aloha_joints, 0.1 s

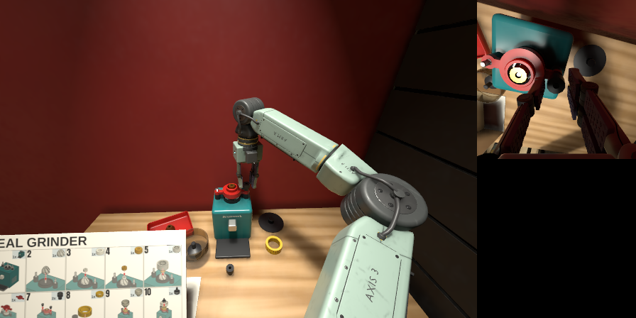R joints 28 107 -74 88 -73 106 30, 720 165 221, 0 0 -100, 57 -82 0, 32. Torso joints 599. Base. Camera 242 30 577, 83 29 -47, 33 -94 0
[0.490, 1.875, -1.286, 1.528, -1.266, 1.854, 0.526, 0.26, 0.599, 0.000, 0.000, 0.000]

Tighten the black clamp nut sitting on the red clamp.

[0.488, 1.875, -1.282, 1.523, -1.266, 1.859, 0.010, 0.26, 0.599, 0.000, 0.000, 0.000]
